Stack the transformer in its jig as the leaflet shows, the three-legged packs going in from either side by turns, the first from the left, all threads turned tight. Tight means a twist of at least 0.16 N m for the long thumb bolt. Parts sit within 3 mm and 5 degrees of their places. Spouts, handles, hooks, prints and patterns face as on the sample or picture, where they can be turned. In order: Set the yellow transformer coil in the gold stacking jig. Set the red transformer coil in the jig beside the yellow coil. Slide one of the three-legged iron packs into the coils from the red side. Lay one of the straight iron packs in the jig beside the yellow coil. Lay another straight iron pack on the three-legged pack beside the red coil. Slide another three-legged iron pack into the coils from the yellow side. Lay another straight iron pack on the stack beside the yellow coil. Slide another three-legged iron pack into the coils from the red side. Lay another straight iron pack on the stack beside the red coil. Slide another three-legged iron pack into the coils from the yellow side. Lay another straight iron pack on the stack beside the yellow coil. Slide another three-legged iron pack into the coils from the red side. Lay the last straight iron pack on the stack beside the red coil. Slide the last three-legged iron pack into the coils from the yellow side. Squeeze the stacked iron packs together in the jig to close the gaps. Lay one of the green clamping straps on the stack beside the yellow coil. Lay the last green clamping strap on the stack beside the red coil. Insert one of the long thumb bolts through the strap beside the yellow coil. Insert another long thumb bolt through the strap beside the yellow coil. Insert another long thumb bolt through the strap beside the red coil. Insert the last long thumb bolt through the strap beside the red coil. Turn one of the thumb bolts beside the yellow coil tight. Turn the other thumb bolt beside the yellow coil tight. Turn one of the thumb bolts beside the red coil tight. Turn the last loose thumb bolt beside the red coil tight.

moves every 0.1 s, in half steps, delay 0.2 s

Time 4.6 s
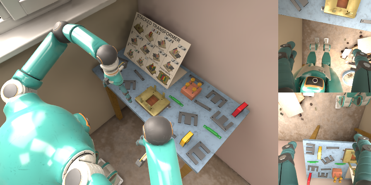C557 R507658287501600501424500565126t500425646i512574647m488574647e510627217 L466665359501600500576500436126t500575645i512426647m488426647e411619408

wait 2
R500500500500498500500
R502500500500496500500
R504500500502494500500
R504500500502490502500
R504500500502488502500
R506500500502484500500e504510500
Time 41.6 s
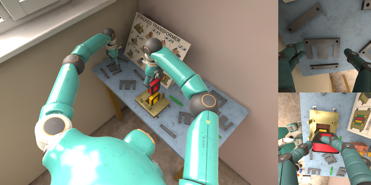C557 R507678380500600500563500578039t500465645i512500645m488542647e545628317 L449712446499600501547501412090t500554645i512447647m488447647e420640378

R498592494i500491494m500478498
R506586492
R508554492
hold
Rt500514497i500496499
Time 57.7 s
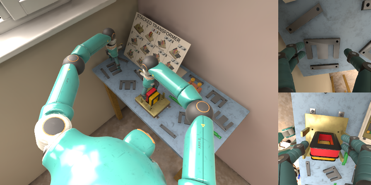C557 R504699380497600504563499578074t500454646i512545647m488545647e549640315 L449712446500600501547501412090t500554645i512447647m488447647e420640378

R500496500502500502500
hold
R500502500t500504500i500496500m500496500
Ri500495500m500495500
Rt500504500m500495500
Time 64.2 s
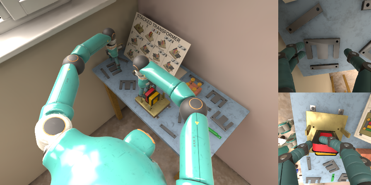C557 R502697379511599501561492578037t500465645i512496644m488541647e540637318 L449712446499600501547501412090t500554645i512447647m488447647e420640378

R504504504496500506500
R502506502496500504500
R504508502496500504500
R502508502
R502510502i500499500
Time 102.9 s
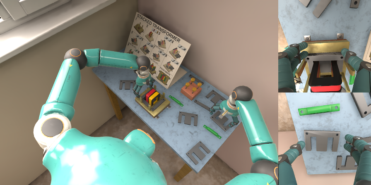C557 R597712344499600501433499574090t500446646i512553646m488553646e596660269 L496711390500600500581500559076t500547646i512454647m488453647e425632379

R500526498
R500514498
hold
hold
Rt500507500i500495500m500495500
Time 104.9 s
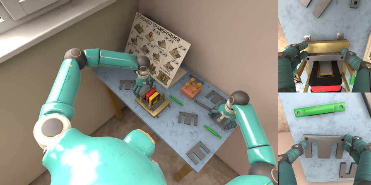C557 R597719343499600501433499574080t500452646i512550647m488548646e596663268 L496711390500600500581500559076t500547646i512454647m488453647e425632379

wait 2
R500504498 L498490502
R500500498 L494482508t500504500i500495500m500496500
R500490498 L487484515500508500500t500507500i500493500m500493500
R498478500500498500500 L477494521500518500500i500493500
R482464507500488498500 L460500534500530500500
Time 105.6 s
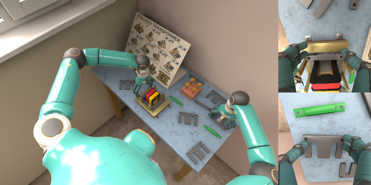C557 R597719343499600501433499574080t500452645i512549647m488548647e596663268 L495709391500600500581500559080t500549646i512452647m488452647e424630379

R459462510500474500500 L447504545500542500500
R431468516500456500500 L437506556498550502500
R415476519500442500500 L430510560498556502500
R413484519500442500500 L433512558500556500500
R421488516500448500500 L441512553500550500500
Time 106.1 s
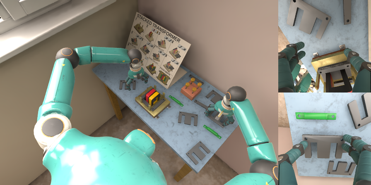C557 R586711346499600501417499555080t500452645i512549647m488548647e595660272 L482709403499600500597501526090t500554646i512447647m488447647e414631378

R437490510500460500500 L454510541500540500500
R451492511500468500500 L466508528500528502500
R447494511500464502500 L481504515500516502500
R433492514500456502500
R417492517500446500500 L500502500
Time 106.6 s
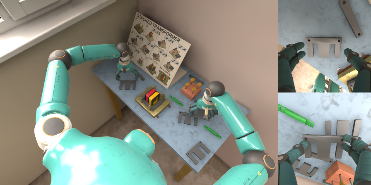C557 R568709350499600500401499516080t500452645i512549647m488548647e591659280 L469712415499600500599501489090t500554646i512447647m488447647e408632377

R405492521502438500500
R401492520502434500500
R401492520500434500500
R407494519500438500500
R415498517500444500500
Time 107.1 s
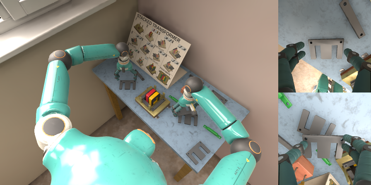C557 R543707355499600500408499461080t500452645i512549647m488548647e580658293 L469712415498600500599502488090t500554646i512447647m488447647e409632377

R433502514500456502500
R453504509502470502500
R478504505502484500500
R494500502
R500498500
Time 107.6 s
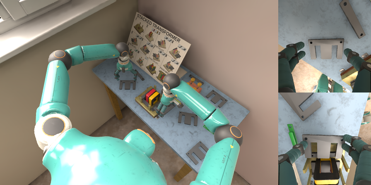C557 R525707359500600499432499427080t500452645i512549647m488548647e571657301 L469712415498600500599502488090t500554646i512447647m488447647e409632377

hold
R500500500
R494506506
R487512511498500500500
R483508515
R481502519
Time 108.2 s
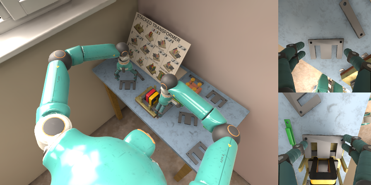C557 R524709360500600499432499426080t500452645i512549647m488548647e569657302 L469712415498600500599502488090t500554646i512447647m488447647e409632377

R479500521
R481500519
R483498517
R487500513t500535493i500471497
R492500508t500527496i500478498m500479498
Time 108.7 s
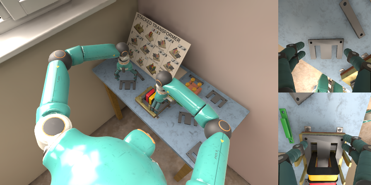C557 R519710365500600498432499427080t500452645i512549647m488548647e563656306 L469712415498600500599502488090t500554646i512447647m488447647e409632377

Rt500510500i500492500m500493500
Rt500497500i500501500m500502500
Rt500496500i500502500m500504500
Rt500495500i500503500
Ri500502500m500503500
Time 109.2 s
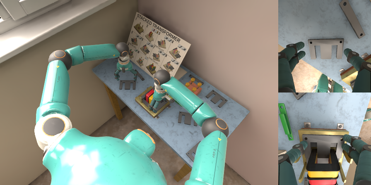C557 R518710366500600499432499426081t500451646i512549647m488548647e562656307 L469712415498600500599502488090t500554646i512447647m488447647e409632377

Rt500499500
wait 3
R500498500
R500496500
hold
hold
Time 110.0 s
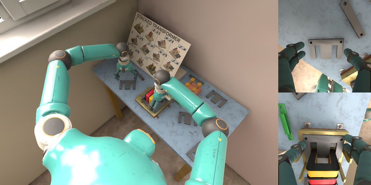C557 R518710366500600498432499427086t500448646i512551647m488551647e562656307 L469712415498600500599502488090t500554646i512447647m488447647e409632377

hold
R508496492500498500500t500502500m500499500e508506492
R519494483t500509500i500494500m500494500
R526498473502498500500t500504500i500497500m500497500
R526504471502496498500t500507500i500494500m500494500
R519512481t500516498i500487499m500487499
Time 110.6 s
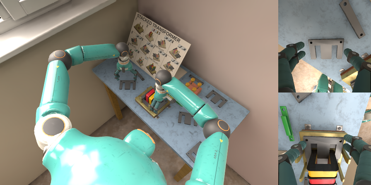C557 R520708364500600499433499426080t500452646i512549647m488549647e566657304 L469712415499600500599501488090t500554646i512447647m488447647e409632377

R508518492t500499500i500497500m500497500
R498516502i500502500m500502500
R491510510
R487504513
R485500515t500498500i500502500m500502500
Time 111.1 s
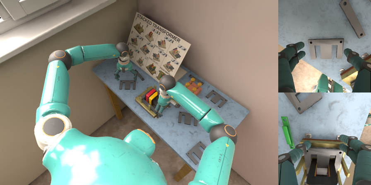C557 R523712361501600499434500425072t500455646i512544647m488544647e568659302 L469712415498600500599502488090t500554646i512447647m488447647e409632377

R485500517
R485500515
R491500510
Rt500499500m500502500
Rm500501500
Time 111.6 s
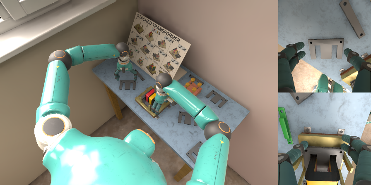C557 R519712365501600499434500425076t500453646i512546647m488546647e563658305 L469712415498600500599502488090t500554646i512447647m488447647e409632377

hold
R500498500
R504490496
R510480495500502502500t500501500i500499500m500499500
R526482499498512502500i500499500
R546488505498526502500i500499500
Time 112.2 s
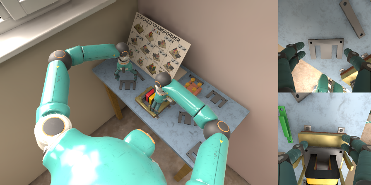C557 R520711364501600500434500425077t500452646i512546647m488547647e565657305 L469712415498600500599501488090t500554646i512447647m488447647e409632377

R566492510496538504500i500501500 L500500500
R577492512496544506500i500501500
R569494512496538504500
R558498509498532504500
R560500509498534504500
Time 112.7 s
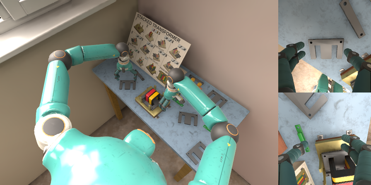C557 R533708366497600497417496445076t500453646i512546647m488546647e570656302 L469712415498600500599502488090t500554646i512447647m488447647e409632377

R567500512498538504500
R561502512500536504500
R556504509500532504500
R564506510500536506500
R576510510500544506500
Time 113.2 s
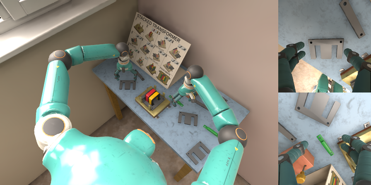C557 R551708369491600498403491478076t500453646i512546647m488546647e576655298 L469712415498600500599502488090t500554646i512447647m488447647e409632377

R572510510500540504500
R554508509500530504500
R530504506502518502500
hold
hold
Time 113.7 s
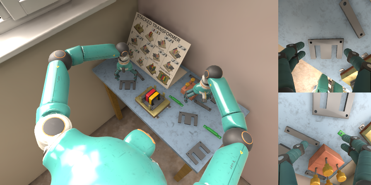C557 R568710371485599501402485511076t500453646i512546647m488546647e579655296 L469712415498600500599502488090t500554646i512447647m488447647e409632377

hold
R500518498
R500536496
R498536496498498500500
R500522498
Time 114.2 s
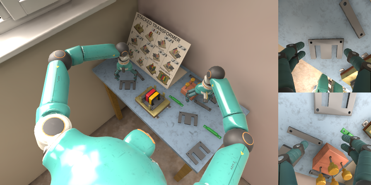C557 R569712371486599502402486512076t500453646i512546647m488546647e578657295 L469712415498600500599501488090t500554646i512447647m488447647e409632377

R500512496
R500510492
R501506486
R503504478
R503504482t500499500
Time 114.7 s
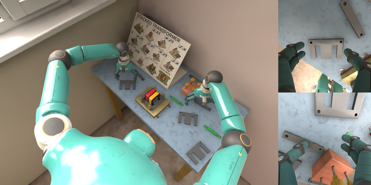C557 R569717370486599501402486511076t500453646i512546647m488546647e579659294 L469712415499600500599501488090t500554646i512447647m488447647e409632377

hold
hold
hold
R500490498
R502478498500502500500t500494500i500504500m500505500
R506472500500508498500t500492500i500507500m500507500e504494496
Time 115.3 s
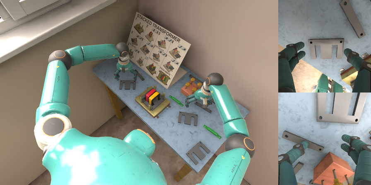C557 R569717367487599501401487511076t500453645i512546647m488546647e581659292 L469712415498600500599502488090t500554646i512447647m488447647e409632377

R510474499500516496500t500494500m500507500
R520478493498530492500
R531480492497540488500
R530484494495540490500
R524494495496534492500
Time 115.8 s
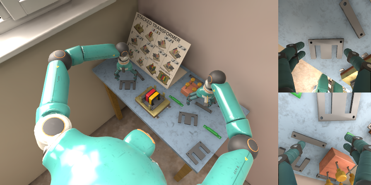C557 R573710366492600502404491528090t500446646i512553647m488553647e583657290 L469712415498600500599501488090t500554646i512447647m488447647e409632377

R518510495496526492500
R514520495496520494500
R508516498
hold
R500500500500500500500
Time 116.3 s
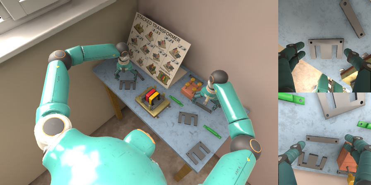C557 R578711365499600500415499552090t500446646i512553647m488553647e584657290 L469712415498600500599502488090t500554646i512447647m488447647e409632377

hold
R500504500
R500520498500502500500
R498536496502504500500
R498536498
R500526500
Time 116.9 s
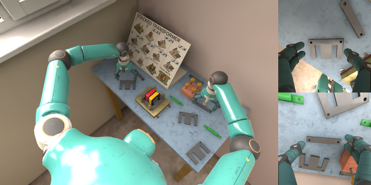C557 R578715364499600500415499553090t500446646i512553647m488553647e583659289 L469712415498600500599501488090t500554646i512447647m488447647e409632377

R500514500
hold
hold
Rt500507500i500496500m500496500
Rt500515500i500488500m500488500
